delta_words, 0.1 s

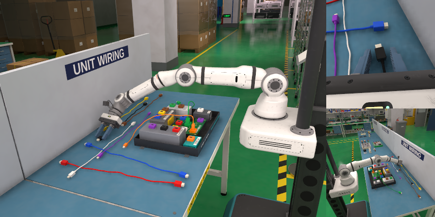R -334 621 1223, -45 57 -69, -84 0 55, 38. Base. Camera 636, -1 37 93, 100 4 0

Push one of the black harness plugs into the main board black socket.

R right 0 tipaway 0 close 38
